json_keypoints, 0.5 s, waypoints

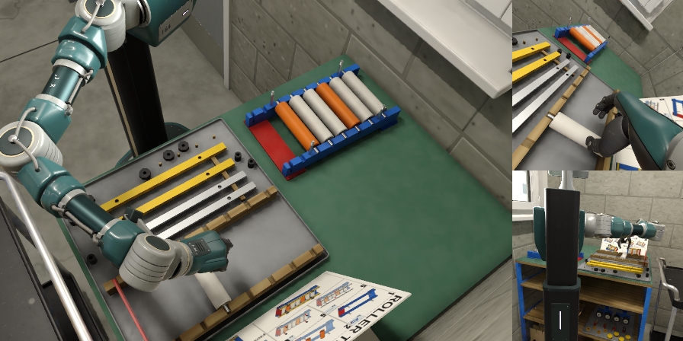R 520 -420 110, 0 2 -100, 38 93 1, 43, tips 15 18 124, 24 76 126, 6 76 125, -10 41 66, -21 39 59. Base. Camera 746 -657 1013, -25 45 -86, 83 55 5
{"arm": {"points": [520.3, -421.7, 230.3, 508.2, -448.9, 109.9, 531.7, -390.9, 110.7], "thumb": [14.8, 18.0, 124.0], "index": [23.5, 75.6, 125.6], "middle": [6.3, 75.6, 125.3], "ring": [-10.0, 40.5, 65.9], "little": [-21.1, 39.3, 59.2]}, "base": [0.0, 0.0, 0.000]}

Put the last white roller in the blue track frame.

{"arm": {"points": [520.5, -426.3, 174.0, 508.2, -455.7, 54.1, 531.8, -397.4, 53.9], "thumb": [14.8, 17.3, 124.4], "index": [23.5, 75.7, 125.6], "middle": [6.4, 75.7, 125.8], "ring": [-10.0, 40.6, 65.4], "little": [-20.8, 39.3, 59.1]}, "base": [-0.1, -0.2, 0.000]}
